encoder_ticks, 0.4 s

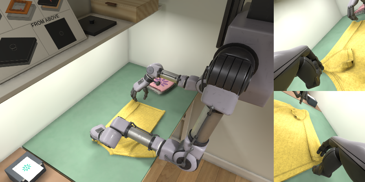R joints 15 -7 78 18 -69 -47, 530 -145 49, -2 -3 -100, 71 70 -4, 40, tips 15 19 124, 23 74 125, 5 74 125, -13 74 122, -34 74 110. L joints 3 8 91 35 -49 -36, 523 250 62, 21 -10 -97, -87 43 -24, 0, tips 21 -44 80, 20 -47 125, 5 -44 75, -11 -40 66, -27 -37 59. Torso joints 644. Base. Camera -2 786 938, 41 -68 -61, -85 -52 1
2220,1965,2940,2251,1267,1508,40,15,19,124,23,74,125,5,74,125,-13,74,122,-34,74,110,2077,2136,3080,2443,1492,1641,0,21,-44,80,20,-47,125,5,-44,75,-11,-40,66,-27,-37,59,644,0,0,2048

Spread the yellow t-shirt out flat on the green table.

2230,1956,2900,2225,1280,1510,40,15,19,124,23,74,125,5,74,125,-14,74,122,-34,74,110,2103,2132,3001,2476,1537,1591,0,22,-44,80,21,-47,124,5,-43,75,-11,-40,67,-27,-37,59,644,0,0,2048
